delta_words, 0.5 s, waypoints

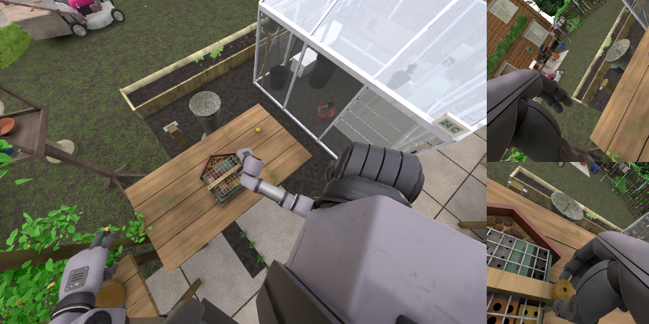R -7 836 325, 0 100 -1, -34 1 94, 22, tips 15 27 124, 22 66 125, 5 63 125, -12 42 57, -28 40 51. L -377 532 -71, -29 94 18, 18 24 -95, 72, tips 15 -4 124, 24 -90 126, 5 -90 125, -11 -40 66, -27 -38 59. Base. Head -60 69. Camera 954, 0 93 36, 100 0 0

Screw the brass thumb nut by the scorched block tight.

R left 1 cw 62 close 14t502513497i499492498m500493497r500501499l500500500 L right 0 close 1t500500500i500500500m500500500r500500500l500500500 B500500500
